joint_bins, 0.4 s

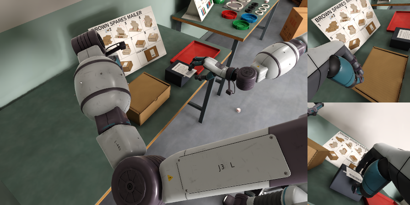R joints 28 57 -67 123 -54 -65 103, 554 -213 870, 72 -2 -69, 69 -1 72, 36, tips 21 30 153, 30 86 154, 6 86 154. L joints 60 32 -40 86 70 -79 -4, 738 131 970, -28 -11 -95, -72 68 14, 0, tips 22 -48 153, 29 -65 154, 6 -64 154. Torso joints 543. Base. Camera 228 577 1540, 41 -54 -74, -80 -60 0

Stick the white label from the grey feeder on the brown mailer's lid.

134 125 126 122 131 130 129 78 128 128 128 128 128 128 128 128 128 127 128 128 128 128 128 128 0 128 128 127 128 130 127 128 129 127 128 128 128 128
